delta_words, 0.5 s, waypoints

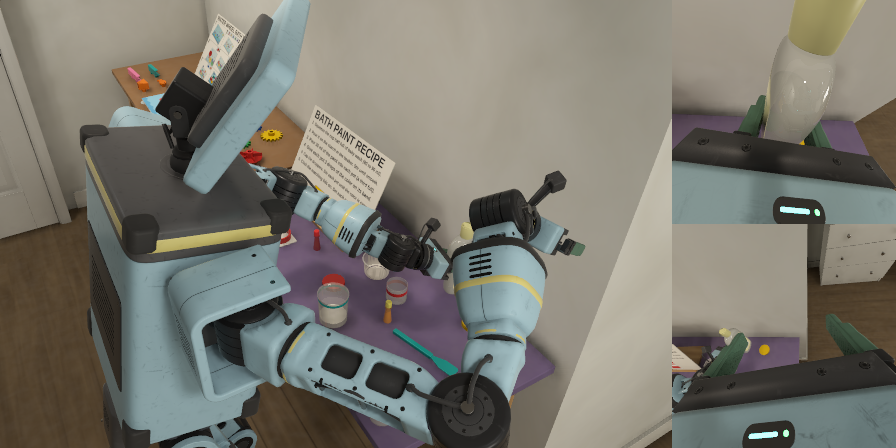R 372 641 814, 62 57 54, 66 -1 -75, 110. L 326 982 1125, 87 40 28, 32 -4 -95, 46. Base. Camera 1127, 0 61 79, 100 0 0

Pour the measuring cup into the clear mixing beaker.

R left 2 down 1 away 1 tipleft 1 L left 21 up 98 near 2 tipnear 24 cw 6 tipleft 2 close 3 B500499500
